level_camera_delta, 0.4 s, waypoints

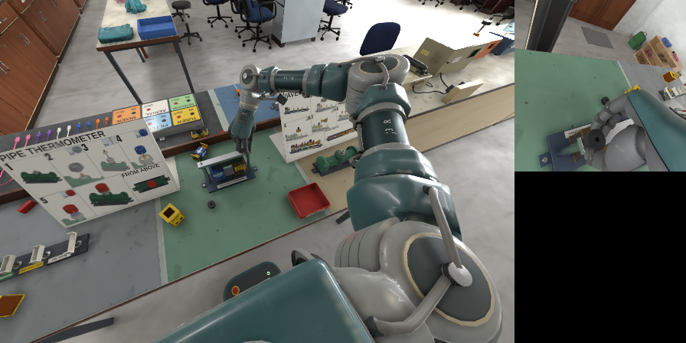R -39 488 419, 0 100 0, -41 0 -91, 21, tips 17 27 124, 24 63 126, 6 63 126, -10 41 58, -21 40 53. Base. Head -24 57. Camera 656, 0 84 54, 100 0 0

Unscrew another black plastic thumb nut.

R500500500500396500485t499517495i499492497m500490496r500500499l500500499 B500500500
